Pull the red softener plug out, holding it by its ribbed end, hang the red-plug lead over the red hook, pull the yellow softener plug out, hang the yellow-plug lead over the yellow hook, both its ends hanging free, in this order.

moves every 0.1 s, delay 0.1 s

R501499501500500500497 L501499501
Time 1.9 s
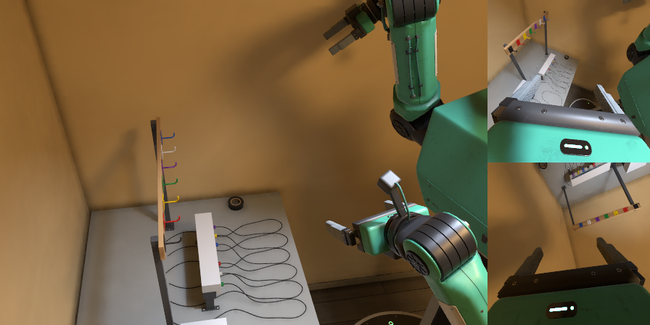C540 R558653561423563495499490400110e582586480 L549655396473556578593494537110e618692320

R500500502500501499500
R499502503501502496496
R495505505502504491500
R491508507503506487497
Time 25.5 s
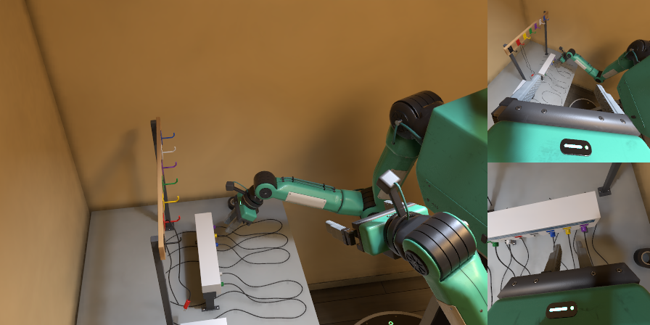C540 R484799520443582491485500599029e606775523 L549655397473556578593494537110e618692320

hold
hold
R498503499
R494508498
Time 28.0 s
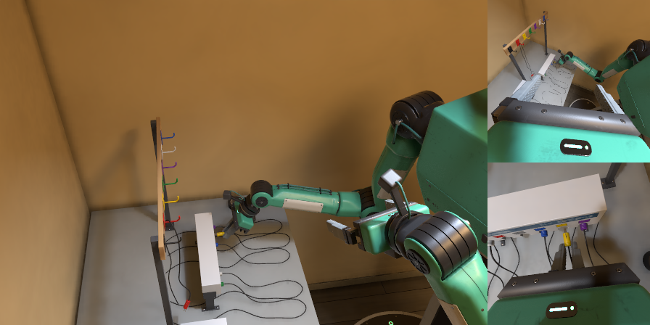C540 R483809520444582491486501599011e605775523 L550655397473556578593494537110e618692320

R505499500
hold
R502499501
hold
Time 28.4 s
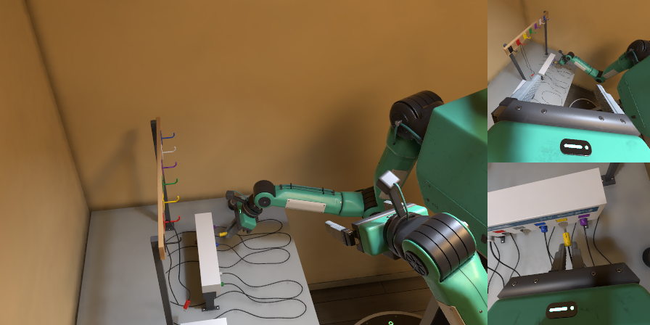C540 R485809520444582491486500599011e608775523 L549656396473556578593494537110e618692320

hold
hold
R501491500
R502481499500500501500
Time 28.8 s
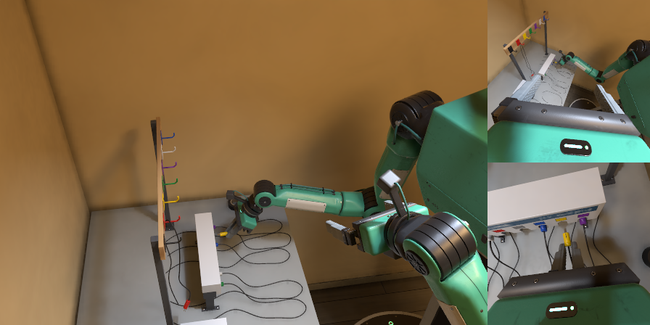C540 R485809520444582491485501599011e608775523 L549655397473556578593494537110e618692320

R503467498e497500497
R503457495500500502500
R500450489500500503500
R498448483500500503500
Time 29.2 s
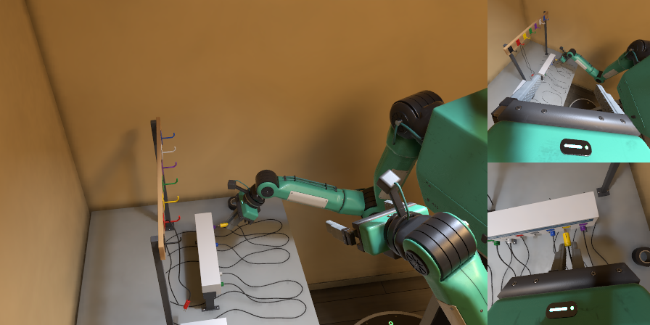C540 R486794519442581492485500599011e607775522 L549655397473556578593494537110e618692320

R496447480500500503500
R494447480499500504500
R494448479499500504500
R494448479499500504500
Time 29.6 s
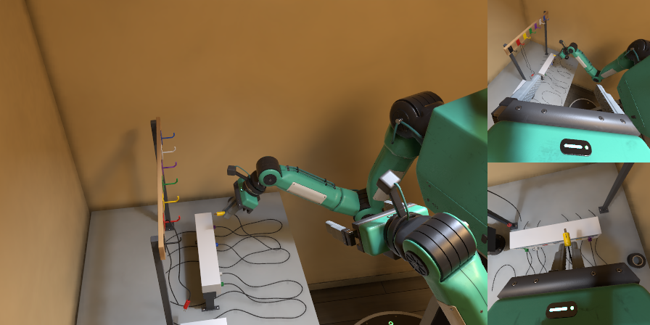C540 R484772510438578491485500599011e600774520 L549655396473556578593494537110e618692320

R495448478499500504500
R495448478500500504500
R494448478500500504500
R494447479499500504500e462488481
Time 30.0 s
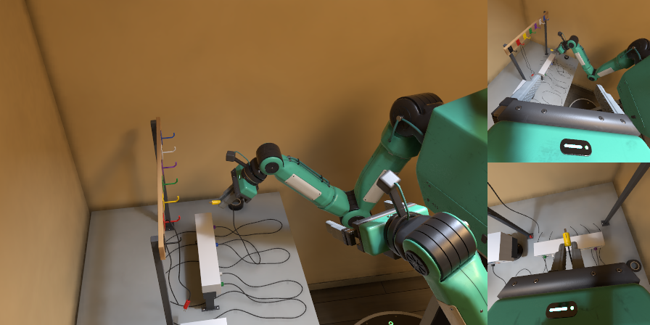C540 R481751501434574491486499599011e588772515 L549655396473556578593494537110e618692320

R495448479499500503500
R495448478499500503500
R492448479499500504500
R489449479499500504500
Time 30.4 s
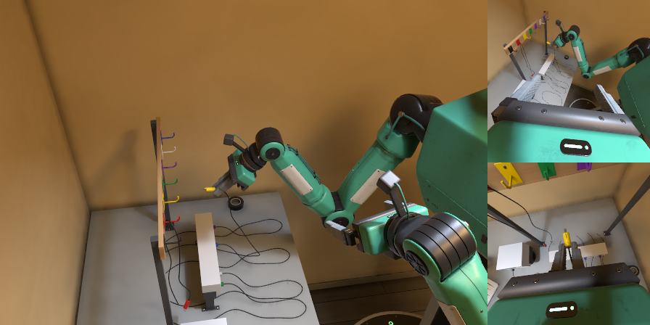C540 R478729492430571490485500599011e571766508 L549655396473556578593494537110e618692320

R482453479500500504500
R475458479500500504500
R467464480
R461470482
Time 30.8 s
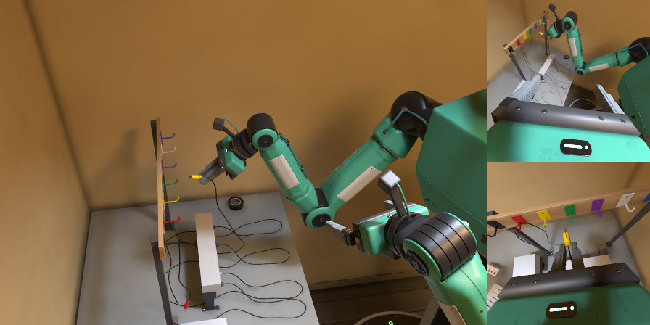C540 R469710483427567490486499599011e554756501 L549655396473556578593494537110e618692320

R455477484
R453483486
R453486487
R456488489
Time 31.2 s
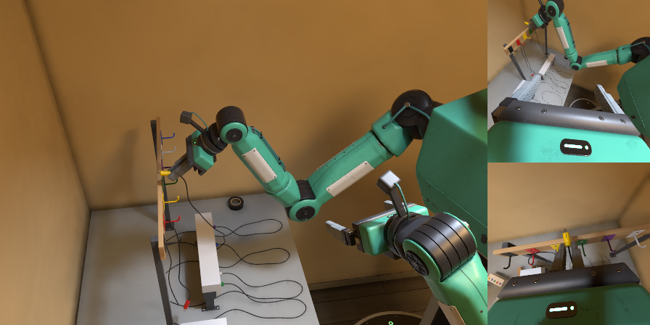C540 R449701475427567490485499599011e541742495 L549655396473556578593494537110e618692320

R467491492
R479494495
R491497498
hold
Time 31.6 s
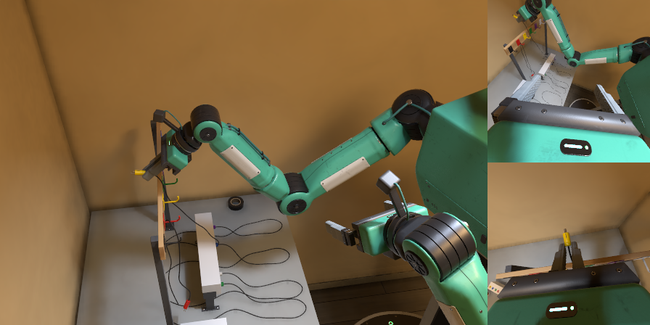C540 R436698472427567489485500599011e534733493 L549655396473556578593494537110e618692320

R501499500
hold
hold
hold
R499491499500500502500
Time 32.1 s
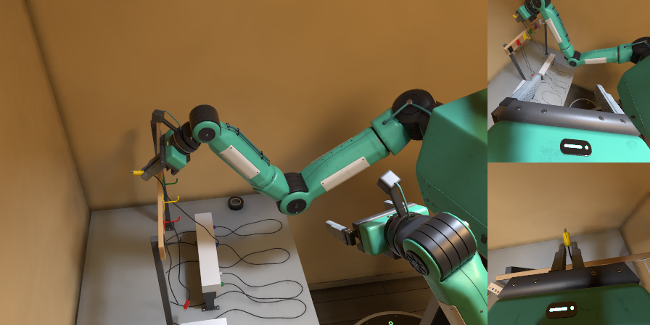C540 R435698472426567489485500599011e534733493 L549655396473556578593494537110e618692320

R497481497500500503500
R493467494499500505500
R490456491499500507500
R488447489499500508500
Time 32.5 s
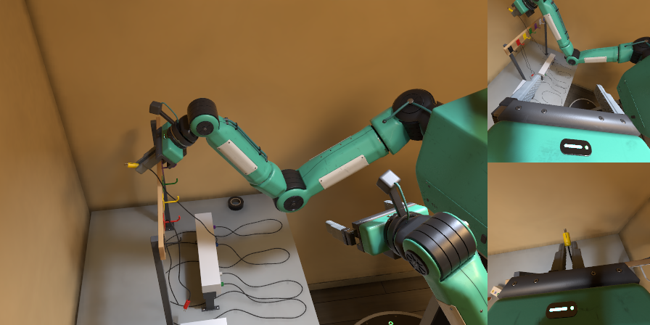C540 R433689470423563489485500599011e531728491 L549655397473556578593494537110e618692320

R488445489498500509500
R488444489498500509500
R487444489499500509500
R487443489499500509500
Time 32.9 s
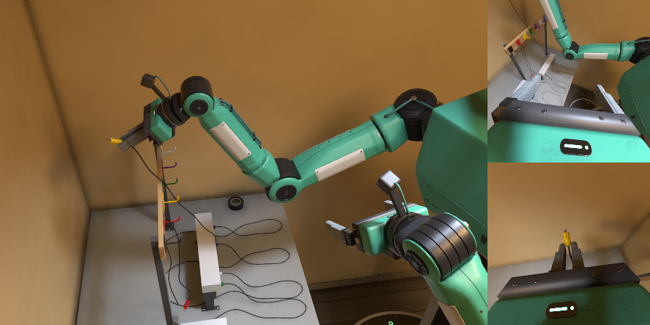C540 R427666465416553488486500599011e525715487 L549655396473556578593494537110e618692320

R488444489498500509500
R488444490498500509500
R488444490499500509500
R488444490499500509500
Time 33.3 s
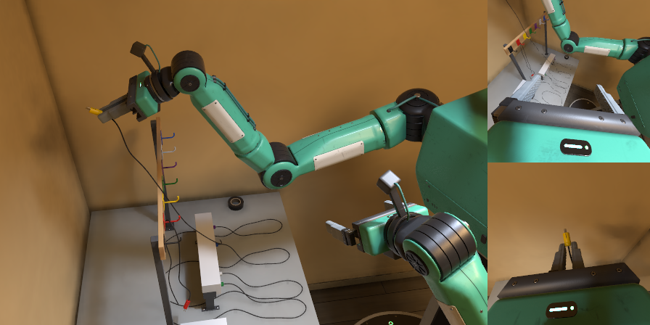C540 R420642460410542487486500599011e520698483 L549655396473556578593494537110e618692320

R488444490499500509500
R488444490499500509500
R489446490498499509500
R491455491498499508500
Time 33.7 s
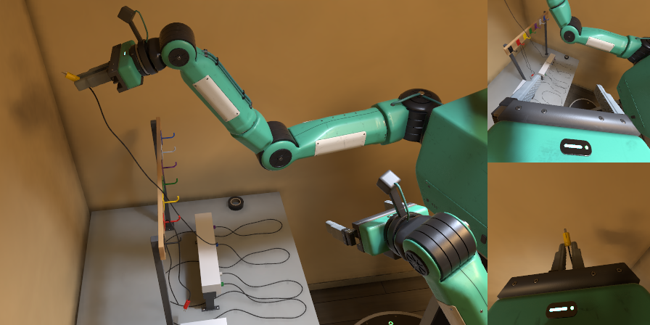C540 R414619456406530487486500599011e519679481 L549655396473556578593494537110e618692320

R495469493499500506500
R501497496500500501500
R508524499501500497500
R512543502501500494500
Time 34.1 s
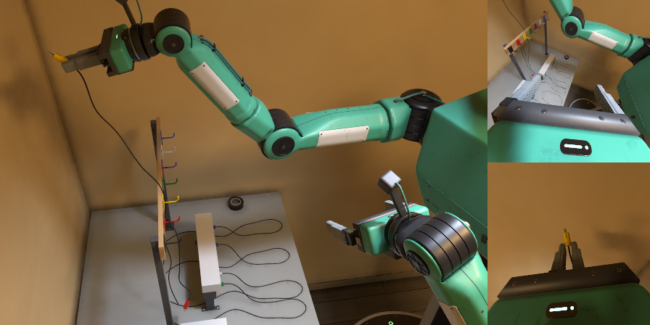C540 R413612453404526486485500599011e519669479 L549655396473556578593494537110e618692320

R514552504501500492500
R515555504501500492500
R516555504501500492500
R517555504501500491500
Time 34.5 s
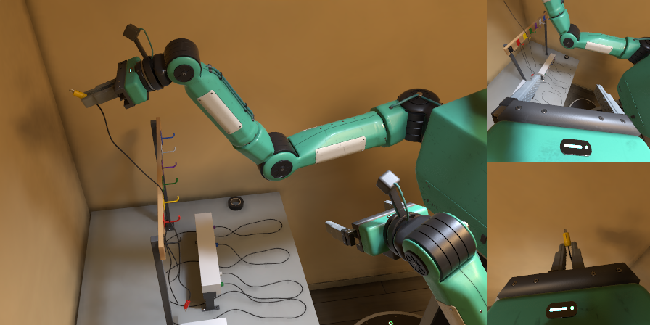C540 R418634454407535486485500599011e519687480 L549655396473556578593494537110e618692320

R517556503501500491500
R516556503501500491500
R516556503501501491500
R516556504502501491500
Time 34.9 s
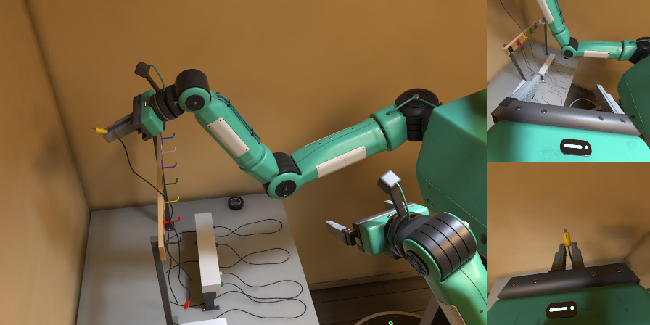C540 R425657455412546487485500599011e523705481 L549655396473556578593494537110e618692320

R516555503502500491500
R516554499501500492500
R516553493501500492500
R516551486501500493500
